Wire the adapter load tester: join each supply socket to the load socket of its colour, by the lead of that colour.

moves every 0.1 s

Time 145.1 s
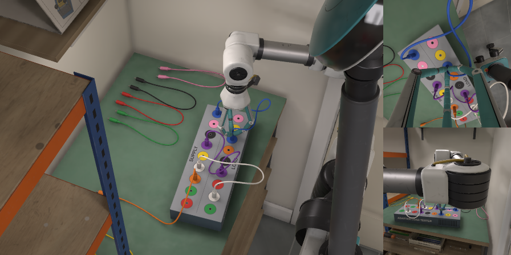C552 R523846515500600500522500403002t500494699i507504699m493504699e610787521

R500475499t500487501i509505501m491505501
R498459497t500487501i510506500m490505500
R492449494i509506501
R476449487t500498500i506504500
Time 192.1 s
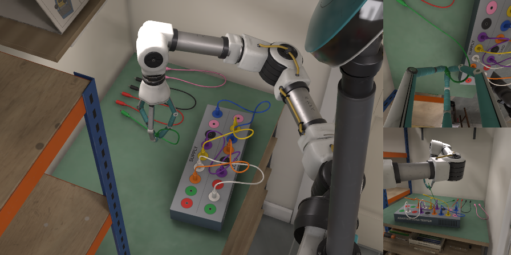C552 R470827495502598481573486434008t500488697i508505697m491505697e553783523

R548492441486512477500e501497500
R548502441488510480500e507502502
R546513444491508483500m521489491
R537529455494505489500
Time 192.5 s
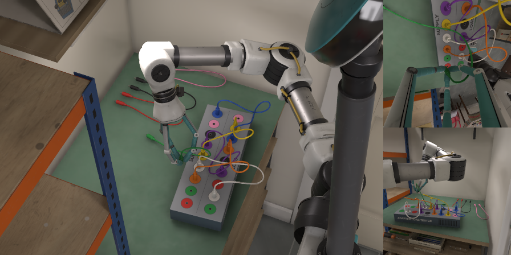C552 R487828475520593468560463429008t500488697i508505697m492505697e554783523

R525540469
R513541483
R506533492
R502520496
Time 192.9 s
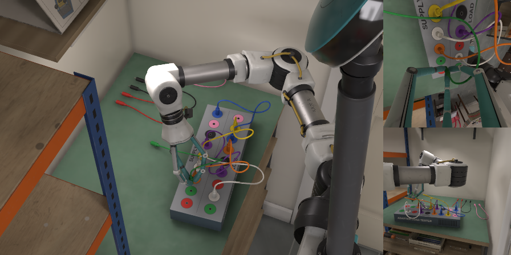C552 R492842469523591466558459429008t500488697i508505697m492505697e558788524

hold
hold
hold
hold
R500506500500500501500
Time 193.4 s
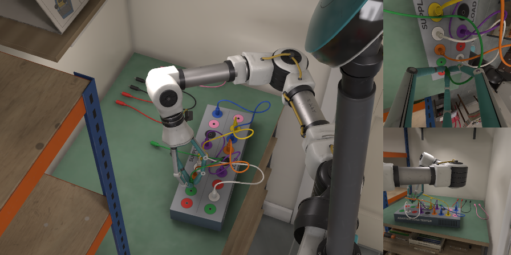C552 R492843469523591466558459429008t500488697i508505697m492505697e558789524

R499513501501500503500
R500517501
R500514500
R500512499
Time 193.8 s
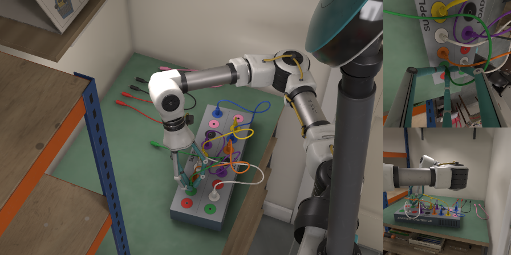C552 R492849470520592466559461429008t500488697i508505697m492505697e560791524

R500511499t500517494i479488490m521487490
R500508499
hold
hold
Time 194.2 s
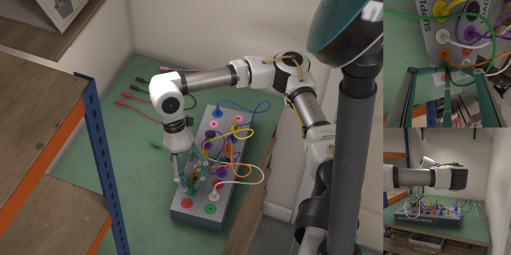C552 R492850470520592466559461429007t500489697i507506697m492506697e560792524

R500503499
hold
Rt500513495i483488492m518488492
R501501499t500509497i488491495m513491495
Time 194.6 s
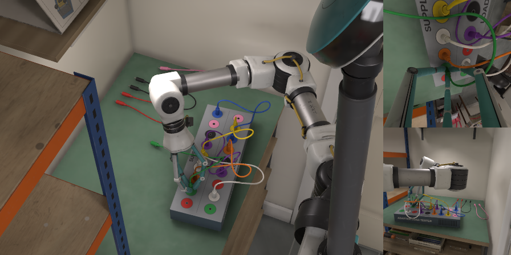C552 R492851470520592466559461429007t500490697i507506697m492506697e560792524

R501499499t500507498i490492496m511492496
R501499498502500501500t500503500i494495498m506495498
R501498497505500503500t500497501i502500501m498499500
R501497495509500506500t500494502i508503502m493503502
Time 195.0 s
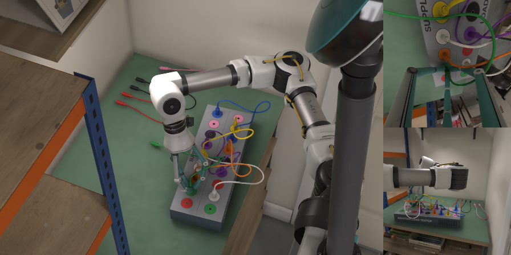C552 R492850470519593469559465428011t500487698i509506698m490506698e560792524

R502495494514499508500t500493502i508503502m492503502
R503491492519499511500i506503501
R504487491522499513500t500499500i502501500m498501500e502483501
R504484492519500512500e501482500
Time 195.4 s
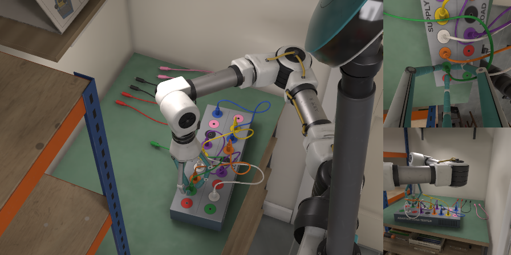C552 R492848469506599491563490423025t500481700i516509699m484509700e560788525

R503483494513500509500
R502488497507500504500
hold
R501497499501500500500
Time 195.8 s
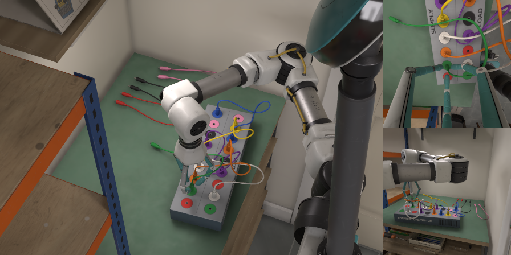C552 R492845469500600500563500423024t500482700i516509699m484509700e560784524

hold
hold
hold
hold
R502494499
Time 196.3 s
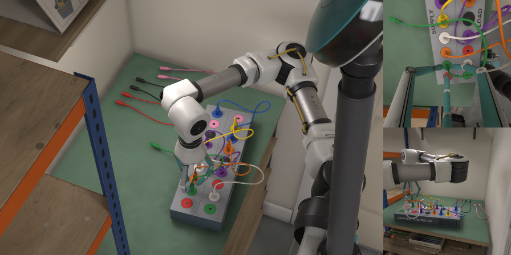C552 R492845469500600500563500423024t500482700i516509699m484509700e560783524

R504489500t500503500i498499500m503499500
R504489500t500505500i496498500m504498500
Rt500505500m504497500
Rt500505500i496498500m504497500
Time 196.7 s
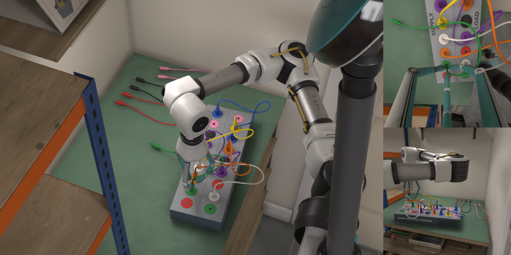C552 R493842469500600500563500423016t500486700i513507699m487507700e561783524

Rt500502499i498499499m502499499
Rt500506498i493496497m507496497
Rt500501500i500500501m501500500
R500501498t500503499i496498499m504498499
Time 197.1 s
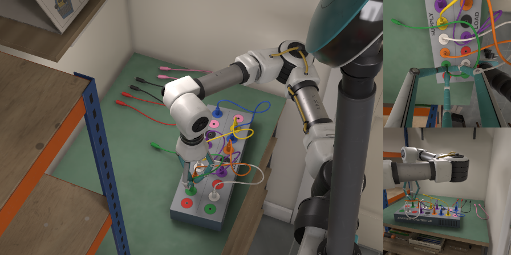C552 R493842469500600500563500423006t500491699i509505699m492505698e561783524

R500503498t500499501i502501502m498501502
R500505498t500502501i497499501m502499501
R499506499t500502501i498499501m502499501
R498506500t500504500i496497500m504498500
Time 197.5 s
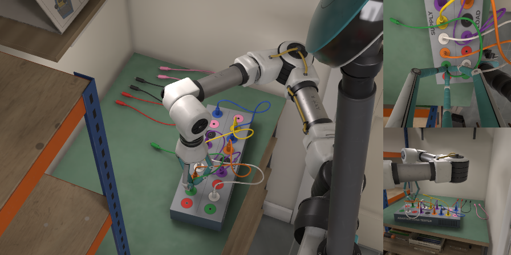C552 R493844469500600500563500423004t500493700i507504700m493505700e560783524

R496506500t500501499i498499499m502499499
R496509500t500506498i492495497m507495497
R497511500t500510496i487492494m513492494
R499514499t500512496i485491494m515491494
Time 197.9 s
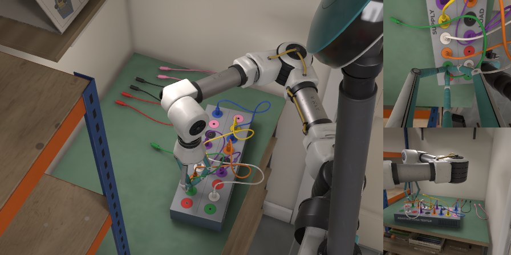C552 R491846470500600500563500423002t500493699i507503699m493505699e560784524

R500517499
R500514499
hold
hold
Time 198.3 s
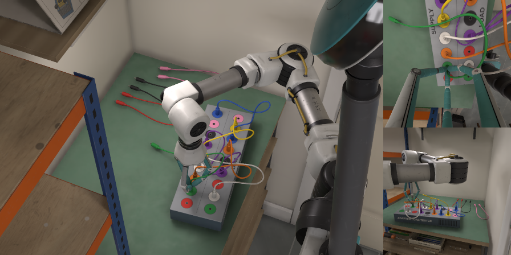C552 R492847469500600500563500423002t500493699i507503698m494505698e560785524

R499505500t500511496i485492495m513491495
R499496500t500505498i491496497m508494497
R499486500t500495500i501502500m497500500
R500474500t500488501i509506501m490504501
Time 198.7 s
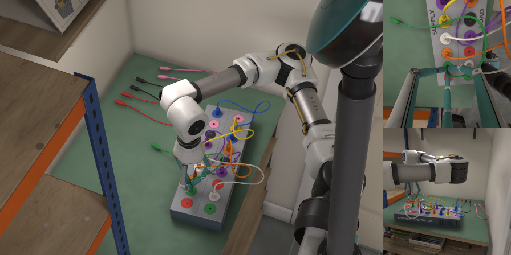C552 R491845470500600500563500423006t500491699i508504699m492505699e560785524

R499458501t500487501i510506501m490504500
R497448506t500493501e499480498
R487449522502499501500t500498500i502501500e501481499
R478457539503498503500e504483499
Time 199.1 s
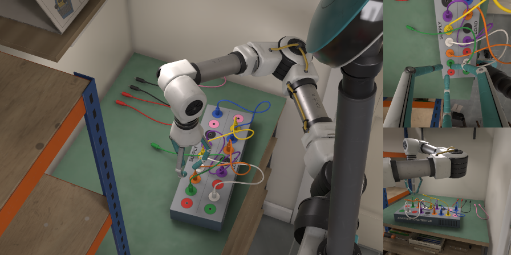C552 R488828475499600501564501423026t500481700i517510700m483510699e559778524

R471477553505498505500
R468496560506497506500
R469518558508497506500
R471535554508497506500
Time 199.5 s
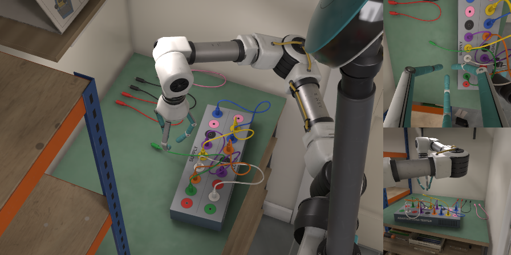C552 R477828495493599507566510426026t500480700i517509700m483510699e561777524

R476550545508497506500
R480558538508497507500
R483559531507498506500
R486553526505498504500
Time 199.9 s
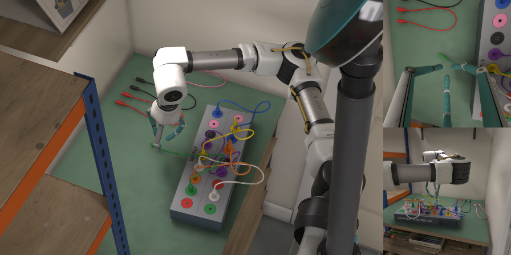C552 R469848510486598515567520429026t500480700i517509700m483510699e563784525

R489542520503499503500
R492530515e501508500
R496516508
R498506502
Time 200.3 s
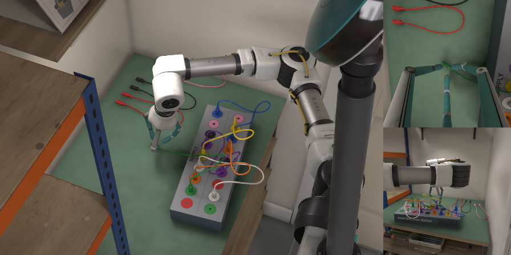C552 R466858515484597516567523430026t500480700i517509700m483510699e564788525

hold
hold
hold
R499512502500498500500
R497524504500497500500
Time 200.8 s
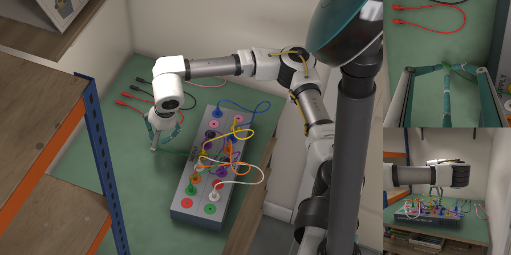C552 R466859515484597516568523430026t500480700i517509700m483510699e564788525

R497528505
R498521502
R499511500
R500505500501500501500
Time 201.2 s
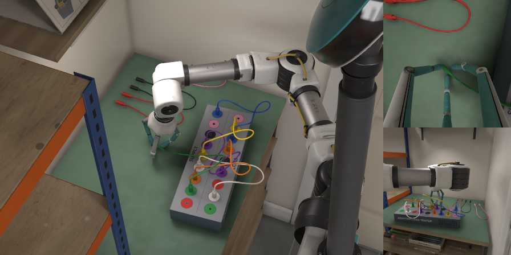C552 R465866517483597516569523431027t500480699i517509700m483510699e563791525

R500504500502500501500
R500504500502500501500
R501504499502500502500t500500501
R501504499503500503500t500498501i498499500m502499500
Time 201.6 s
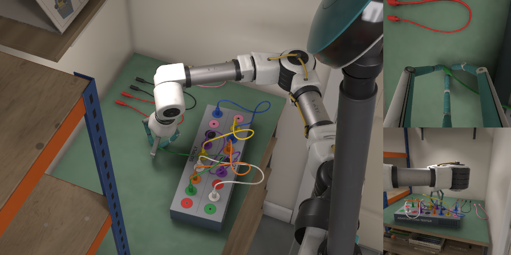C552 R464867517481596519568527432025t500481699i516509699m483509699e564791525

R500505500505500504500t500501500i497498499m503499499
R499505501507500506500t500506499i492496498m508496498
R499504501508500508500t500506498i493496498
R500503501508500508500
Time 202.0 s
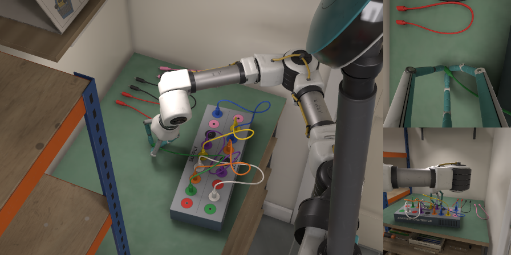C552 R463867518473593527566538435013t500485697i511506697m490506697e567791525

R500503500508500508500
R500502501507500507500t500504500i495497499m504497499
R500498500506500506500t500505499i494496498m505497498
R500493500504500504500t500506499i492495498m507496498
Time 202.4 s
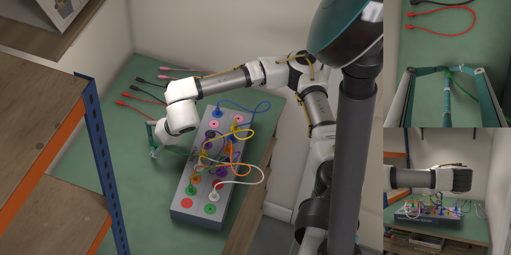C552 R463867519466588534563548439011t500487698i509506697m491505697e570792526

R500483499t500507498i491494497m509495497
R501475499i491494497
R501478498
R501488498
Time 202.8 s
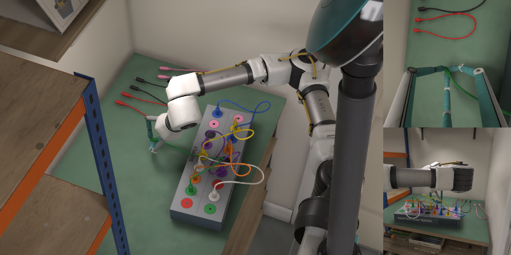C552 R463861519465587535562549439009t500487698i509505698m491505697e571790526

hold
hold
hold
hold
R503485495t500512496i485490493m515492494
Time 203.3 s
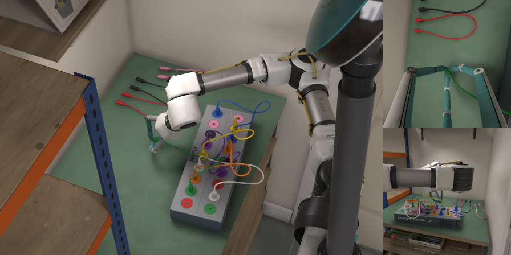C552 R463860519465587535562549439009t500487698i509505698m491505697e571790526

R506470490t500516494i480487490m519490491e503489500
R510448484498499496500
R513435478495498491500
R517429471491496485500m518489492
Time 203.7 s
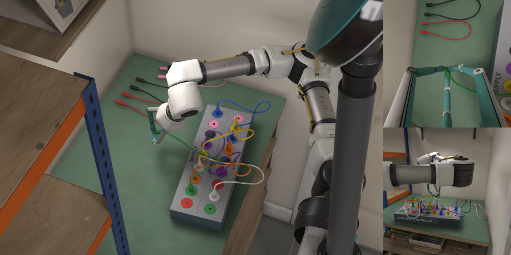C552 R466843513469590531566544438007t500488697i508505697m493505697e570785526

R521433463488494481500
R528449453486492478500
R533466444484491476500e474486495
R538483438483491475500e476491495
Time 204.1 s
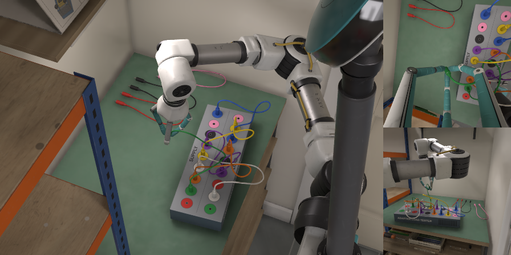C552 R478827496492599513579515440007t500488697i508505697m493505697e562778524

R539492435482491476500e480490495
R540498434482492477500e483490495
R540501434482492478500e485490495
R541506434483493480500e488499497
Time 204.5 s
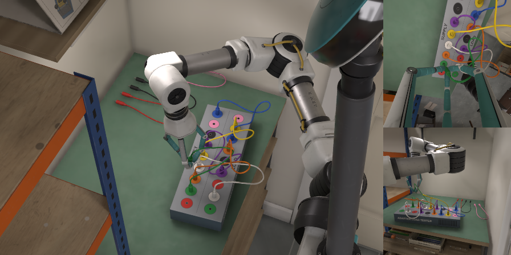C552 R493826472518598493584481449007t500488697i508504697m493505697e555774522

R539514437485495484500
R532529450490497490500
R522540465t500517494i479488490m519489491
R513541481
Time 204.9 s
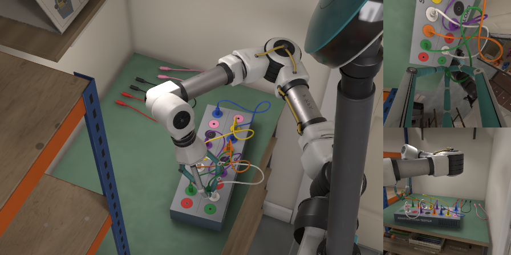C552 R504836455530594484583466455007t500488697i508505697m493505697e551778522

R506534491
R502521497
hold
R500502499500500500500
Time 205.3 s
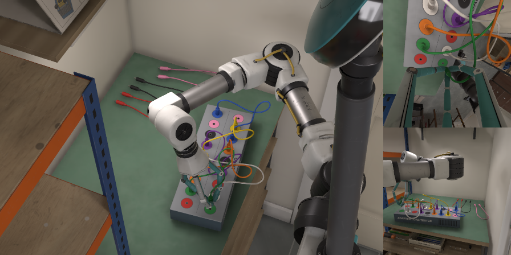C552 R505844454530594483583466456007t500489697i508505697m493505697e552782522

hold
hold
R500507498503500501500
R500514497505500502500
R500517497505500501500
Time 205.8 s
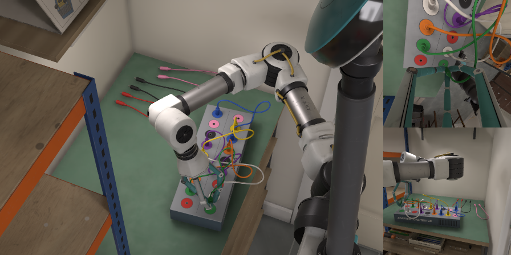C552 R505846454529595486583467455007t500489697i508505697m493505697e551782522

R500514498503500501500
R500512499
R500511499e503502501
R500508499
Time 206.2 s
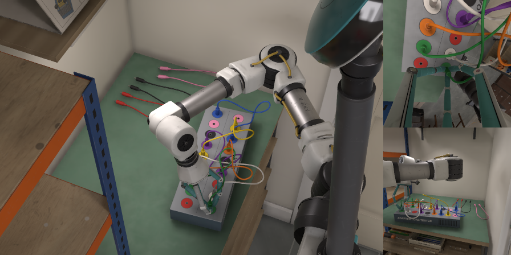C552 R505851454529595488583469454007t500489697i508505697m493505697e550784522

hold
hold
hold
hold
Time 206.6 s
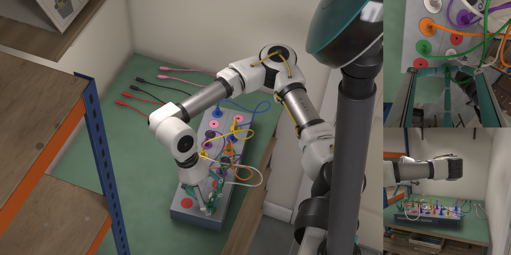C552 R505852454529595488583469454007t500490697i508506697m493506697e550783522

R500500499t500511497i485490494m513491495
R500499499t500508497i487492495m510492496
R500499499501500502500t500505499i492494497m506495498
R501499499502500504500t500498501i501499500m498499501
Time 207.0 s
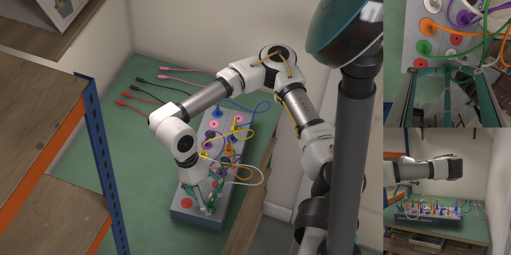C552 R505852454528595488583469454008t500489697i509506698m492506697e550783522

R502497498503500508500t500493502i507503502m492503502
R504495498505501512500t500492502i508503502m491503502
R505490497507501516500t500493502i507503502
R506486496508500518500i504502501m498501501
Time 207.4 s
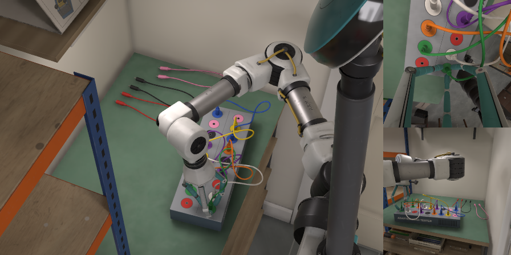C552 R505851454519598492586480453023t500482700i515508699m484509699e554782523

R506482496507500516500t500500499
R505480497505500512500t500501499i502502500
R503485498
hold
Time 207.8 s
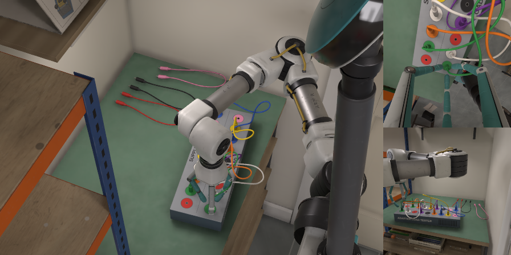C552 R505845454500600500588500452026t500481699i518510700m483509700e559778524

hold
Ri500501500
hold
Ri499500500
hold
R501499499t500502501i497499500m504498500
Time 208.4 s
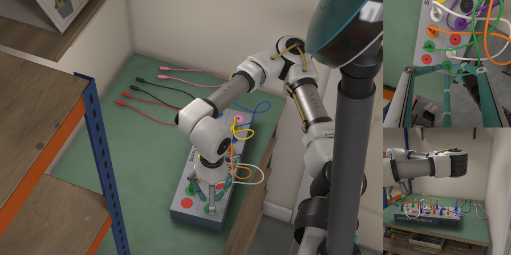C552 R505845454500600500588500452025t500481699i517510700m484509700e559778524

R502498500t500504501i495497500m505497500
R502497501t500505500i495497500m505497500
Rt500507500i495497500m505497500
Rt500506500i495497500m505497500
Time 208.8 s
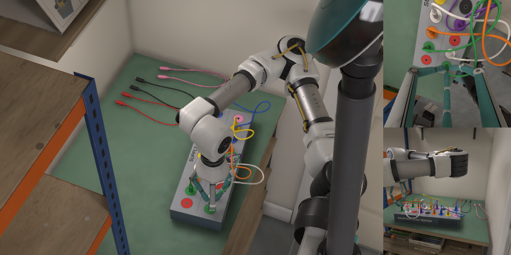C552 R506844455500600500588500452010t500489700i510506700m491505700e560778524

Rt500506500i495497500m505497500
Rt500506500i495497500m506497500
Rt500503500i495497500m501499500
Rt500505498i495498498m506497497
Rt500510496i489494495m512493495
Rt500511496i488493495m514492495
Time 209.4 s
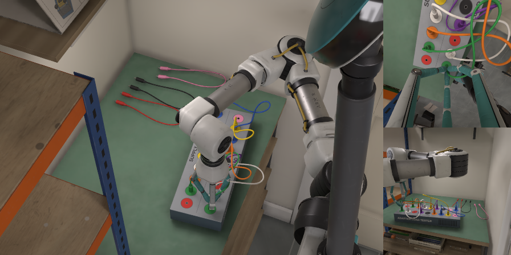C552 R506844455500600500588500452002t500493700i506504700m493504700e560778524

R499501499m513492495
R498504499
R497507499
R498511498t500512496i487492495m515491494
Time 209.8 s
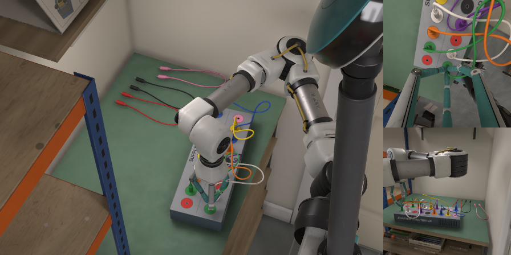C552 R505845455500600500588500452002t500493700i506504700m494504700e559778524

R499515499t500513495i485492493m516491493
R500517499t500513495i484491493m517490493
R500517499m517489493
hold
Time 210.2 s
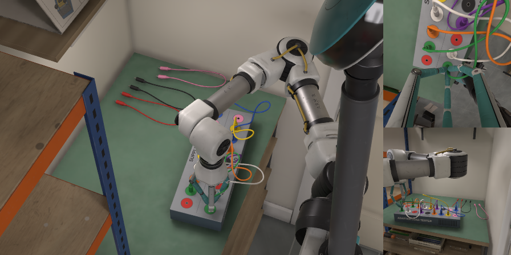C552 R505846454500600500588500452002t500494699i507504699m494505699e559779524

hold
R500514500
hold
R500513500
R500505500t500506498i489494497m509493497
R500496500t500495499i501501499m498500499e505497501
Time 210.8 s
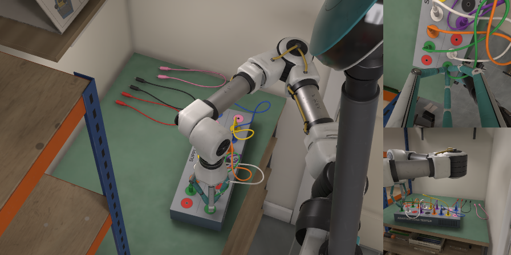C552 R505846454500600500588500452002t500494699i507504699m495505699e559779524

R500486500t500488501i508505501m490504501e506492501
R500475500t500487501i510506501m489505501
R499460501i510505501
R496450505i506504500
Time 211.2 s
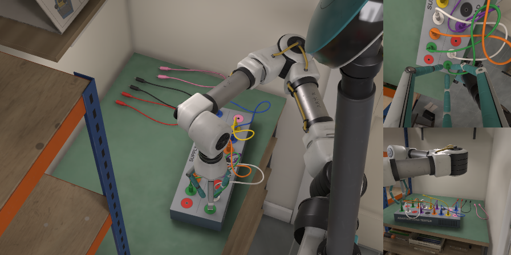C552 R504839455500600500588500452026t500481700i517509700m483510700e559776524

R487450520i504502500m499500500
R477457535i499500500
R468472549500500501500i497498500m501500500
R463486557501500501500e511500502
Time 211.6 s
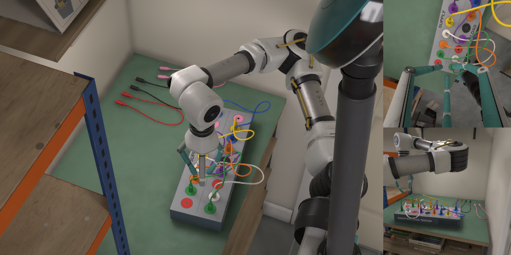C552 R497824466500600499588500452028t500480700i518510699m483510700e561772523

R462495560502499502500
R461499561503499503500
R461500561503499504500
R461500561503499505500
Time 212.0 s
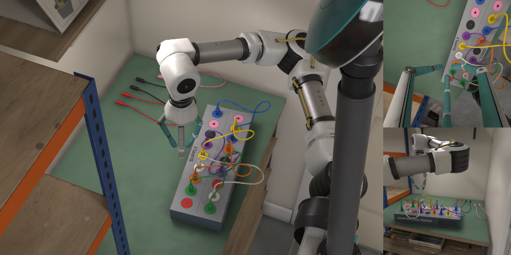C552 R483823487498600501588502452026t500480700i517510699m484510700e562773524

R461499561503499505500
R461499560503498505500
R461499560503498505500e490500498
R461499561504498506500e486499497
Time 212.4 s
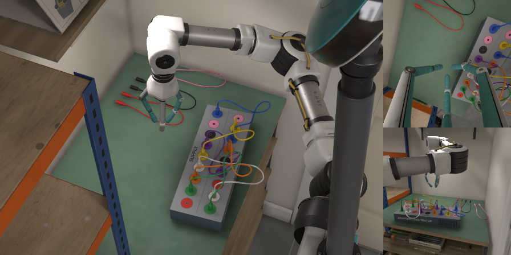C552 R469823509493600503589508454026t500480700i517510699m484510700e559774523

R461498561504499506500e483499496
R461500561504499506500e476498494
R461505560504499505500e473502493
R462511558503499505500e470503491
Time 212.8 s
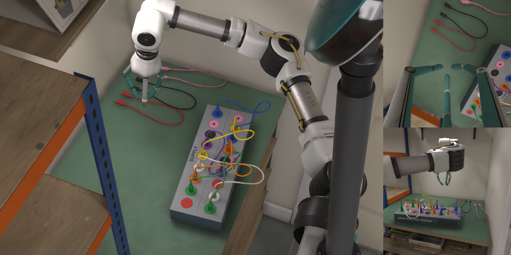C552 R455824531487599506589514456026t500480700i517510699m484510700e552772521

R466525553503499505500e471511492
R468538548503499505500
R473550540504499504500
R477557535503499504500
